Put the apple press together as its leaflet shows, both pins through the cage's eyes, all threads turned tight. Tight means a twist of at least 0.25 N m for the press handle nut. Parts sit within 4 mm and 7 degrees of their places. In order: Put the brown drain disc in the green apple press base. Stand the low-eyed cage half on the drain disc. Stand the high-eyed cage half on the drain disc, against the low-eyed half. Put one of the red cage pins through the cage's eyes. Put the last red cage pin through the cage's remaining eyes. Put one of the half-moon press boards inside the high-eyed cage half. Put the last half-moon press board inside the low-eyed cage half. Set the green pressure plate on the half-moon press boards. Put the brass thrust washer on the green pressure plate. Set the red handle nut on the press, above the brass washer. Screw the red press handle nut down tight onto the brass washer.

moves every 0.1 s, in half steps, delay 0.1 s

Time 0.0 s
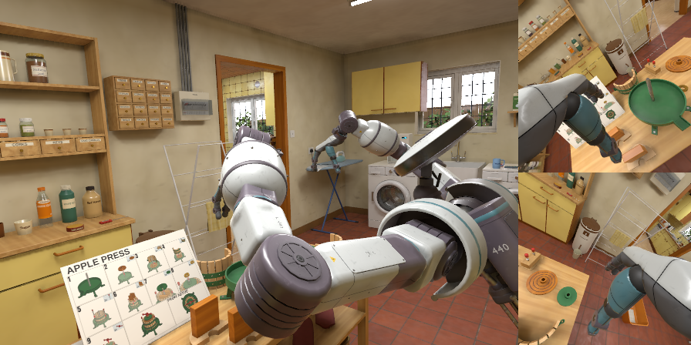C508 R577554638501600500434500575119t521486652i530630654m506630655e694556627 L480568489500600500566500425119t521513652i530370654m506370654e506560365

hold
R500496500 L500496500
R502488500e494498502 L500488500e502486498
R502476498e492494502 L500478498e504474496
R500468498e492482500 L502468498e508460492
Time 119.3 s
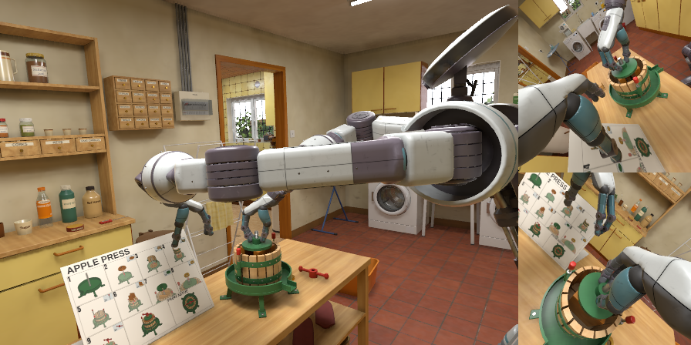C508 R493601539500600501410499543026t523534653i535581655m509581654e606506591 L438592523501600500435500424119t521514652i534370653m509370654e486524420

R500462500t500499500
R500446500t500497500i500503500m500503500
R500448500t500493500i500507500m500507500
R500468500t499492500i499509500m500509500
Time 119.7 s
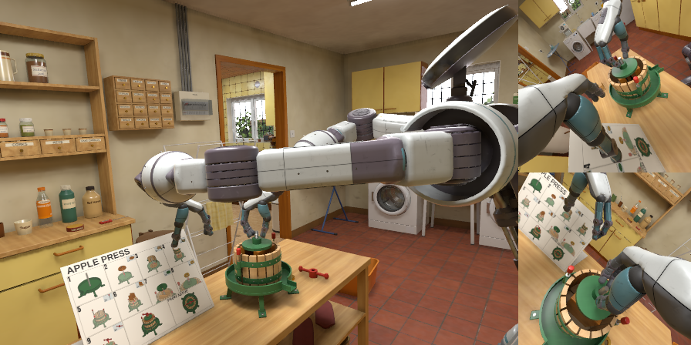C508 R493594539500600501410499543029t522533653i535582655m509583654e607502591 L438592523501600500435500424119t521514652i534370653m509370654e486524420

R500490500m500506500
hold
hold
hold
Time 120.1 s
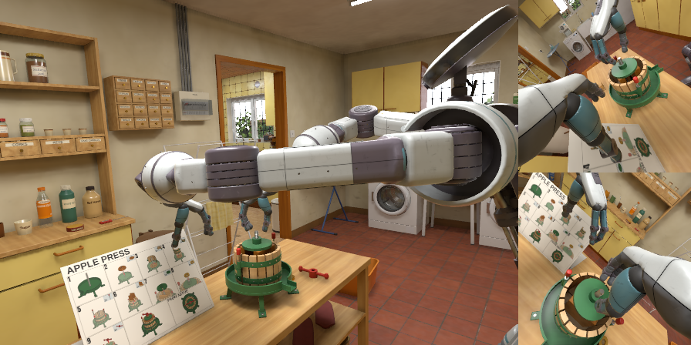C508 R493590539500600501410500543045t522525653i534591655m509591655e608500591 L438592523501600500434500424119t521514652i534370653m509370654e486524420

hold
hold
hold
Ri500501500
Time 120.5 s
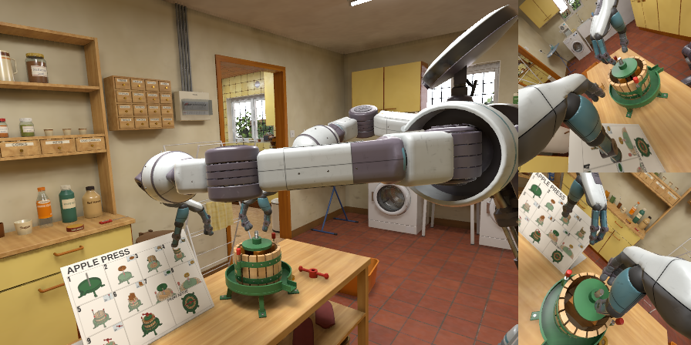C508 R493590539500600501410500543046t522525653i534591655m509591655e608500591 L438592523501600500435500424119t521514652i534370653m509370654e486524420

Rt500494501i499508502m499493496
Rt500481502i495521502m498478481
Rt501474501i494530500m498465458
Rt500473499i491524498m500474450
Rt500478497i493517496m501488462
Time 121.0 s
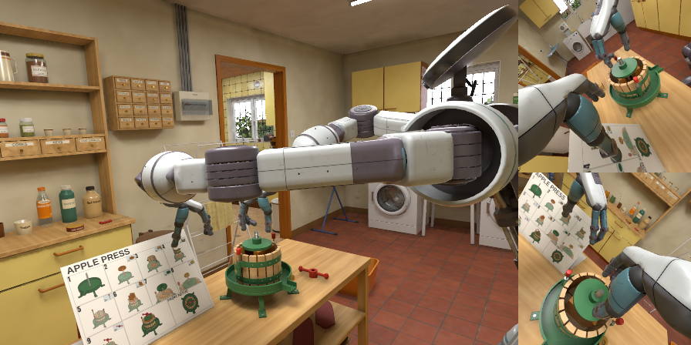C508 R493590539500600501410500543061t522508655i530613657m507566633e608500591 L438592523501600500435500424119t521514652i534370653m509370654e486524420

Ri495508497m501497485
Rm501499493
Rm500500496
Ri499502499
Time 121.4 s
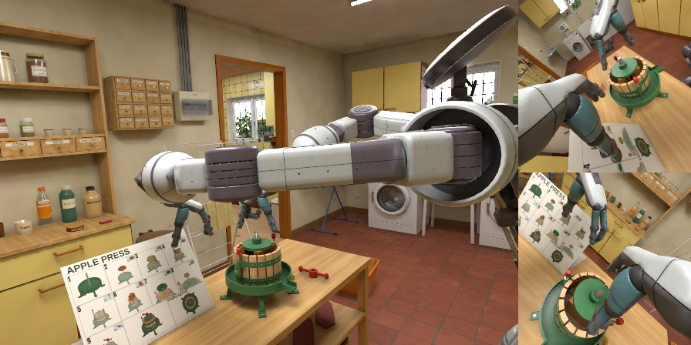C508 R493590539500600501410500543083t521487652i522627654m508554596e608500591 L438592523501600500435500424119t521514652i534370653m509370654e486524420

hold
hold
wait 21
R517500517500506500500t500507502i500497501
R536500536500514500500t500511502i500494501
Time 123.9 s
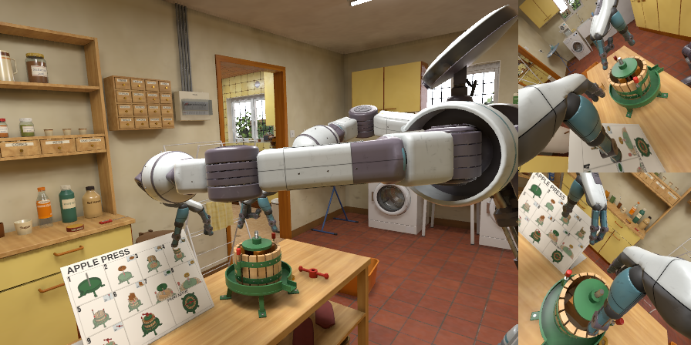C508 R493590539500600501410500543083t522486652i522626654m508554593e608500591 L438592523501600500435500424119t521514652i534370653m509370654e486524420

R555504557500520502500t500513501i500491500
R570510570502524502500t500511500i500490500
R576526576502526502500t500509499i500491499e556502539
R574546572502526500500t500509500i500491500
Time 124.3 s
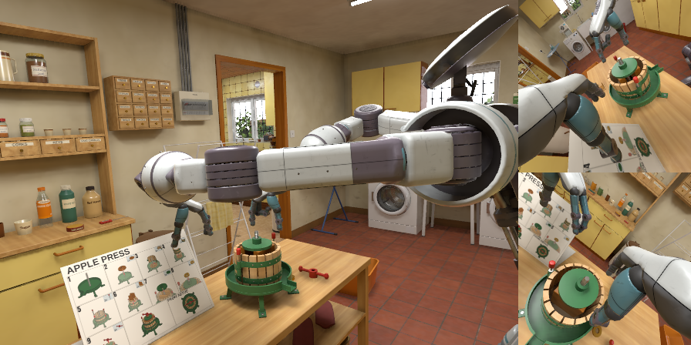C508 R504591550499600501417498555064t522500654i522615655m508554593e617499598 L438592523501600500435501424119t521514652i534370653m509370654e486524420

R563572562500522500500t500509499i500490496
R549592549500518500500t500510495i500490491
R536606536502514500500t501511487i502490486
R527610528502510500500t502511483i503491485
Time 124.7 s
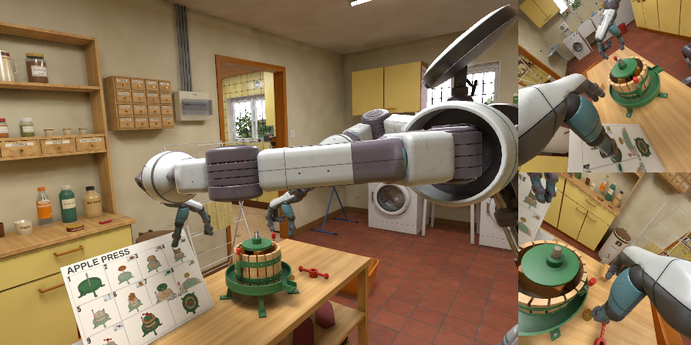C508 R518605563498600502427497568045t522512652i522601650m508554593e626506605 L438592523501600500435500424119t521514652i534370653m509370654e486524420

R523614523502508500500t501505489i501496492e496568502
R523612521502508500500t501504492i501497495e496566500
R521606517500506500500t500503496e498566498
R517596515500506500500
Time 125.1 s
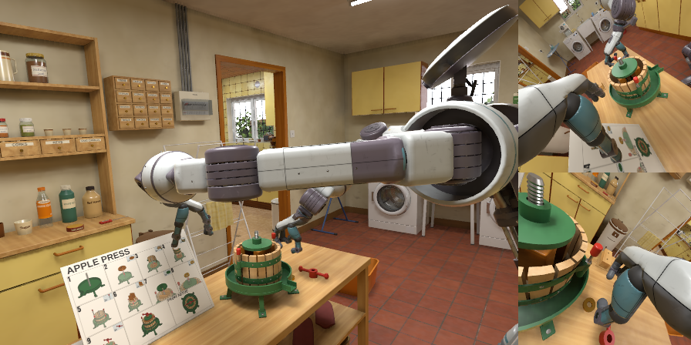C508 R523629569498600503432496573030t524523636i524593637m508554593e626521606 L438592523501600500435500424119t521514652i534370653m509370654e486524420

R511570511t501501499
R506548504t501500500
R502522502
hold
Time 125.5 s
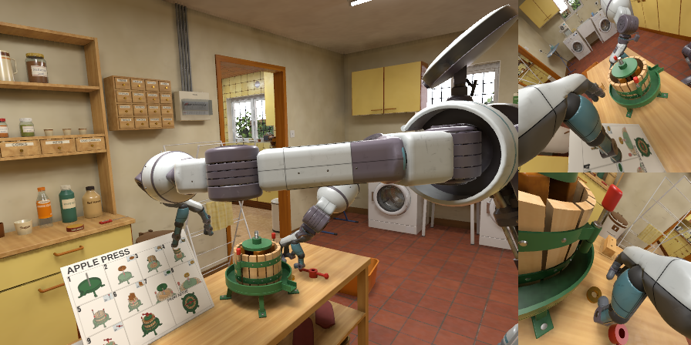C508 R526645572498600503434496575027t525525633i525591635m508554593e626532606 L438592523501600500435500424119t521514652i534370653m509370654e486524420

R500500498
hold
hold
hold
hold
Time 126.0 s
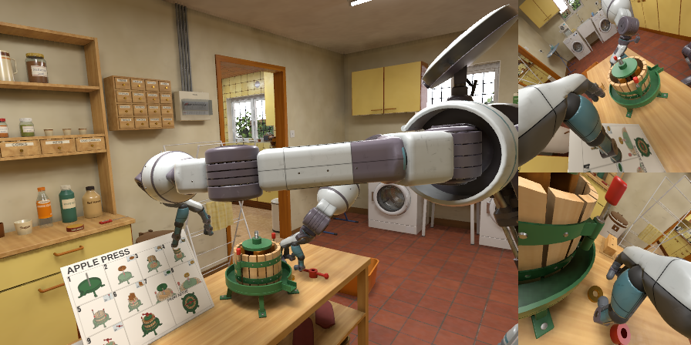C508 R526646571498600503434496575027t525525633i525591635m508554593e626532605 L438592523501600500435500424119t521514652i534370653m509370654e486524420

hold
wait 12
R498518500
R496536500
R496550500500500502500
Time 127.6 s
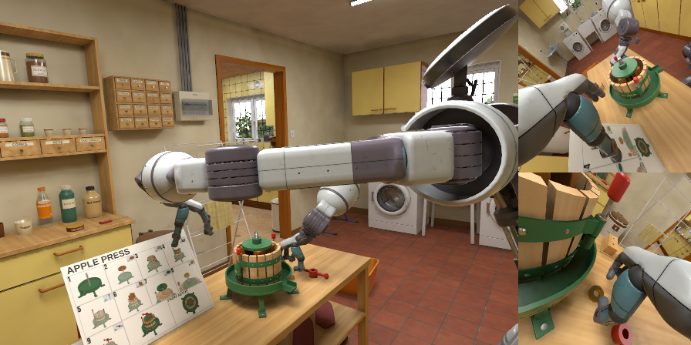C508 R525648571498600503434496575027t525525633i525591635m508554593e626533605 L438592523501600500435500424119t521514652i534370653m509370654e486524420

R496548504
R498540502 L500500500
R498524500
R500512498
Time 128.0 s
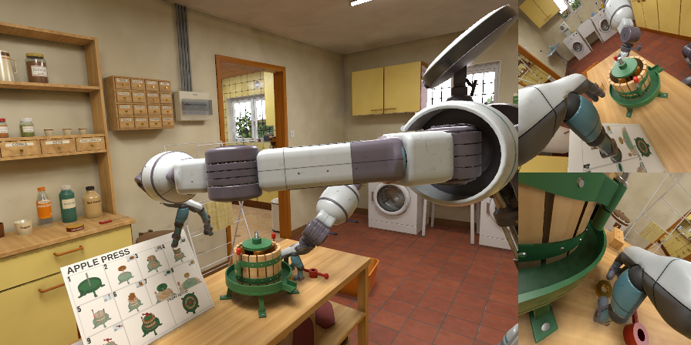C508 R524657572497600503434496575027t525525633i525591635m508554593e625540603 L438592523501600500434500424119t521514652i534370653m509370654e486524420

hold
hold
Rt499499500
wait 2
Rt499499501
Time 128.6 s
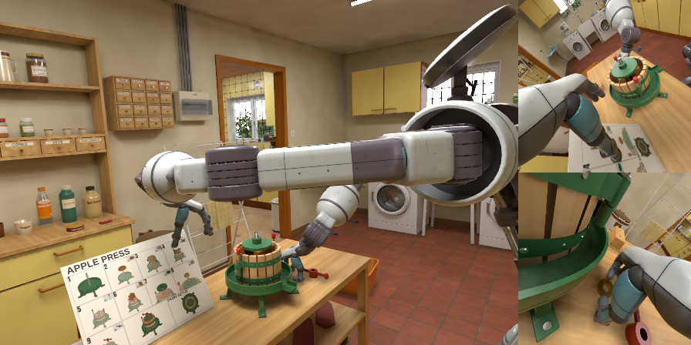C508 R525658571497600503434496575027t524526632i525591635m508554593e625542603 L438592523501600500435500424119t521514652i534370653m509370654e486524420

hold
hold
hold
hold
hold
Rt500499501
hold
Rt499498502
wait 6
Rt500501500i500499500
Rt500505500i500495500
hold
R500502502i501495500
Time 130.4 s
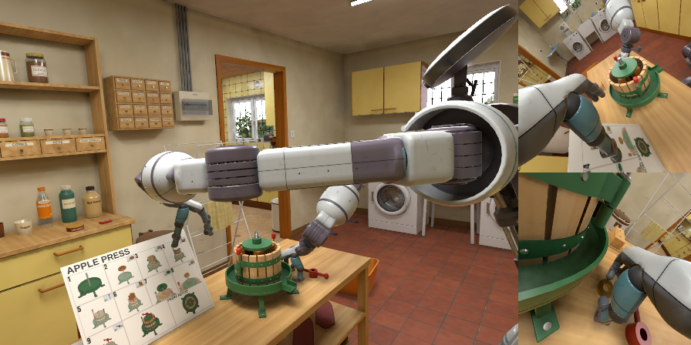C508 R525658571497600503434496575025t524526633i525590635m508554593e625541603 L438592523501600500435500424119t521514652i534370653m509370654e486524420

Rt500499500i500499500
Rt500502499i500497499m500500499
Rt501506498i501493498m500500496
Rt501509497i502491496
Rm501500496
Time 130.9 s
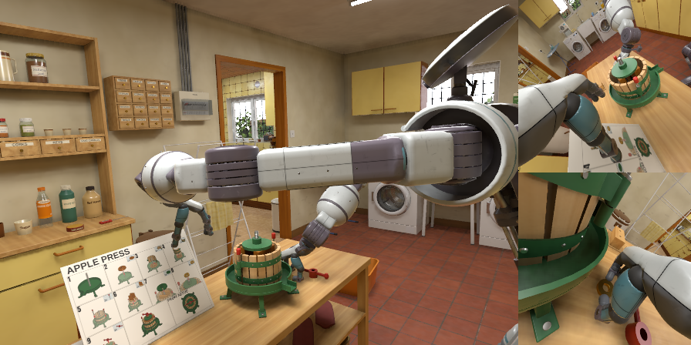C508 R525658571497600503434496575020t524529633i525585635m508554590e625541603 L438592523501600500434500424119t521514652i534370653m509370654e486524420

Rt501510498i502490497m501500496
R500502500i501490497m500500496
Rm500500496
Rm500500496
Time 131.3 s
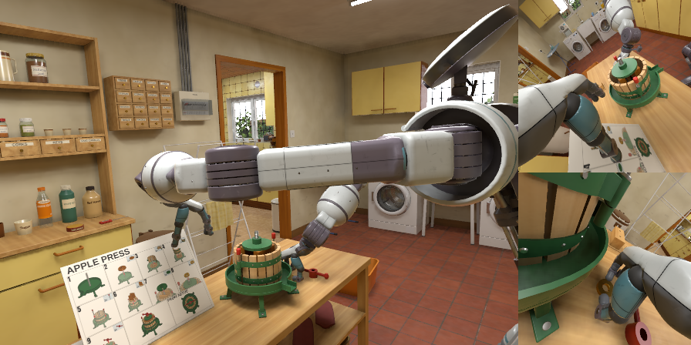C508 R525658571497600503434496575019t525530633i526585635m509554585e625541603 L438592523501600500435500424119t521514652i534370653m509370654e486524420

hold
Rm500500496
hold
hold
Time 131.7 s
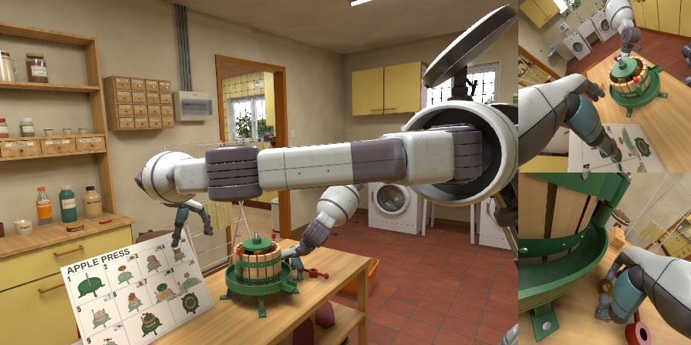C508 R525658571497600503434496575019t525530633i525585635m509555580e625541603 L438592523501600500435500424119t521514652i534370653m509370654e486524420

Rm500501499
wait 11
R500498500
R500496500
R498490500
R498482500
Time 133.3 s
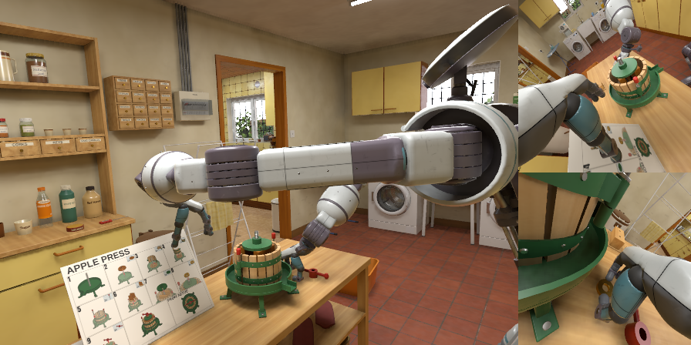C508 R525658571497600503434496575020t525530633i525585635m509555579e625541603 L438592523501600500435500424119t521514652i534370653m509370654e486524420

R498464498
R498446496
R494420494500496500500
R488400491500492500500
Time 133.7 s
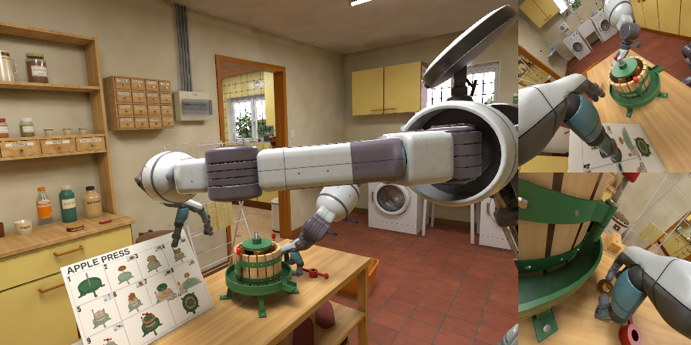C508 R524650571497600503434495575020t525530633i525585635m509555579e625537604 L438592523501600500435500424119t521514652i534370653m509370654e486524420

R485388487500490498500
R485384485500488498500e504414504
R483380483500488500500e506414502
R481380483500488500500e508418500
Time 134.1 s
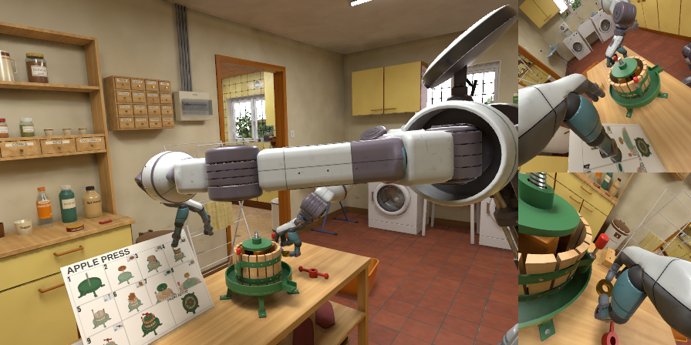C508 R522628569497600504429495570020t525530633i525585635m509555579e627521607 L438592523501600500435500424119t521514652i534370653m509370654e486524420

R479386479498484498500e506424496
R469388472498478498500e502426492
R452402457500468500500e491438485
R439422443500458500500e477456479
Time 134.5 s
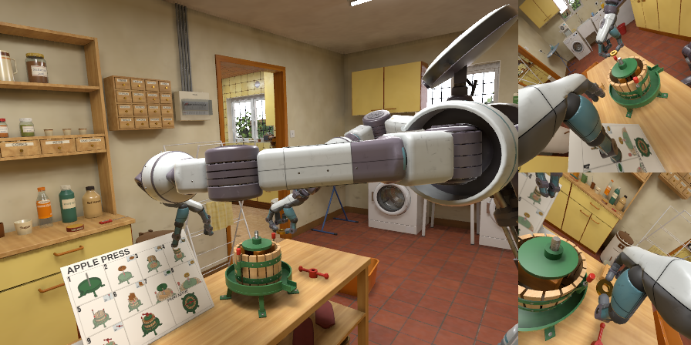C508 R517603564496600503421495561020t525530633i525585635m509555579e628504606 L438592523501600500435500424119t521514652i534370653m509370654e486524420

R429450436500452500500e467472474
R431472436498452500500e459486472
R445490449498462500500
R464498466498474502500
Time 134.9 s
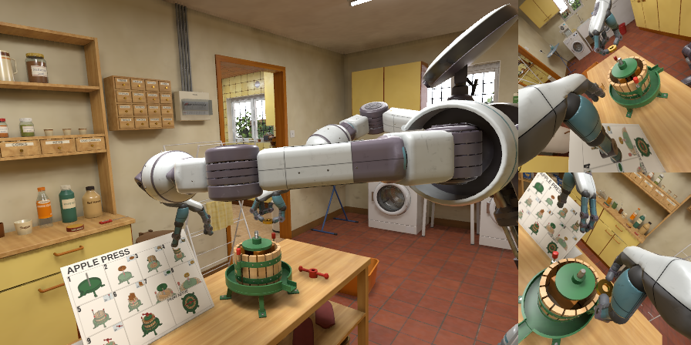C508 R503590551496600502405496531020t525530633i525585635m509555579e621496600 L438592523501600500435500424119t521514652i534370653m509370654e486524420

R481498485500486502500
hold
hold
hold
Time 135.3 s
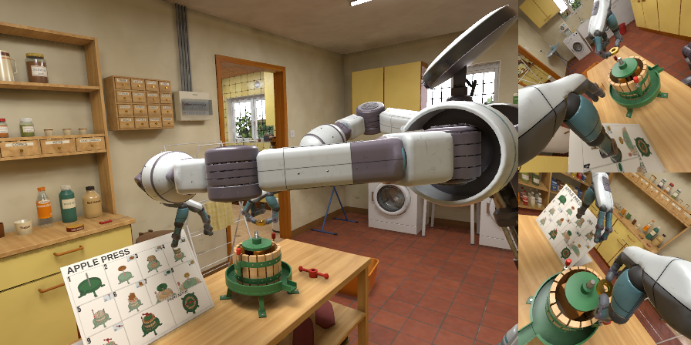C508 R498590546496600502402496519020t525530633i525585635m509555579e618497598 L438592523501600500434500424119t521514652i534370653m509370654e486524420

hold
hold
hold
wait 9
R489502483498500500500
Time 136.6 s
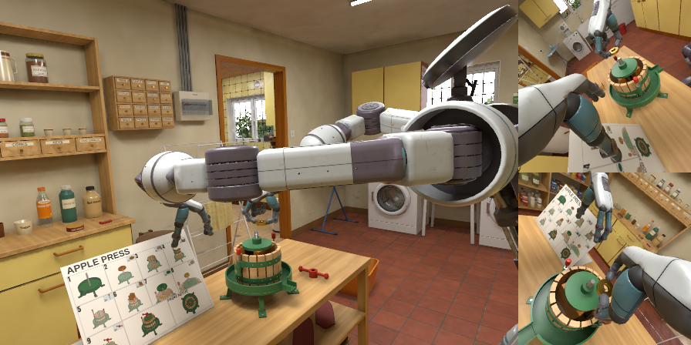C508 R498590546496600501402496519020t525530633i525585635m509555579e618497598 L438592523501600500435500424119t521514652i534370653m509370654e486524420

R480506471
R478514467
R483518475
R491520487
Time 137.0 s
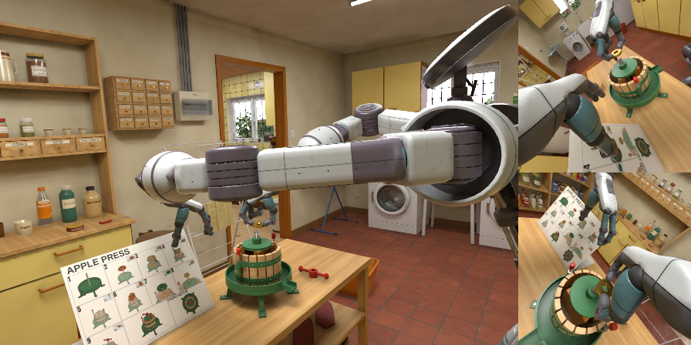C508 R495592541496600500402496519020t525530633i525585635m509555579e614499596 L438592523501600500434500424119t521514652i534370653m509370654e486524420

R498518498
R502522500
R502524500
R502528498
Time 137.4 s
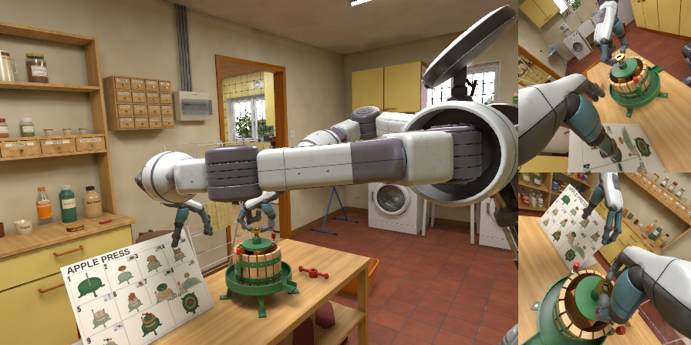C508 R493596540496600501402496519020t525530633i525585635m509555579e612502595 L438592523501600500435500424119t521514652i534370653m509370654e486524420

R502526498
R502514498
R502504498
hold
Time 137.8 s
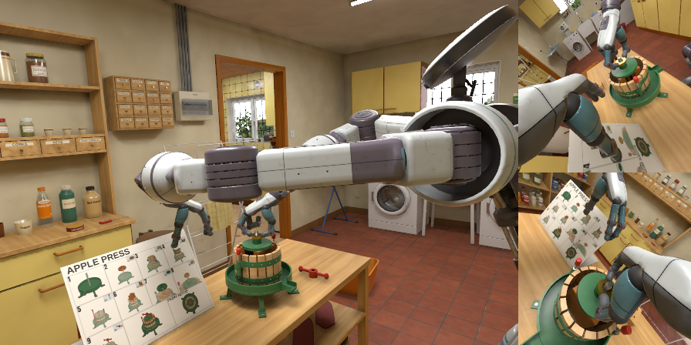C508 R493601540496600500402496519020t525530633i525585635m509555579e611505595 L438592523501600500435500424119t521514652i534370653m509370654e486524420

hold
hold
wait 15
Rt500509497
hold
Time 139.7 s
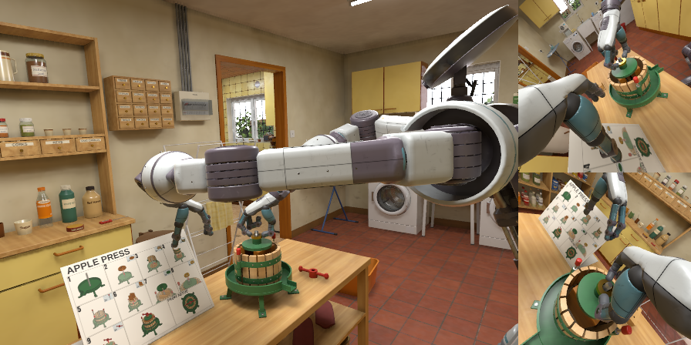C508 R493601540496600500402496519019t525530633i525585635m509555579e611505595 L438592523501600500435500424119t521514652i534370653m509370654e486524420

hold
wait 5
Rt500506498i501493498
R502498500t500501500i500498500
Rt500499500i500501500
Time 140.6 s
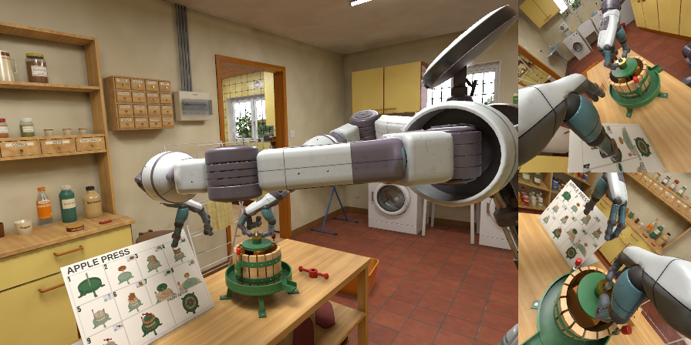C508 R493601540496600500402496519019t524531633i525585635m509555579e611505595 L438592523501600500435500424119t521514652i534370653m509370654e486524420

R500496500
R500480500t500498500i500501500
R500462500i500502500m500500501e506468498
R500448500t500495500i499505500m500499506
